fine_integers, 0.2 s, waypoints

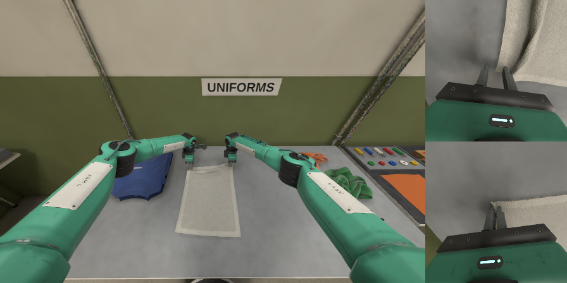R 755 -115 824, -1 0 -100, -100 -3 1, 4. L 745 138 826, -1 0 -100, -100 -2 1, 30. Base. Head 0 40. Camera 143 0 1536, 76 0 -65, 0 -100 0
75530,-11452,82380,22450,-21877,-32,449,74528,13805,82585,22430,-21968,-109,3034,0,0,0,5,6969

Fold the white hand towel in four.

75521,-11444,82386,22432,-21898,-25,0,74678,13794,83104,22424,-21949,-144,3136,4,-12,0,3,6970
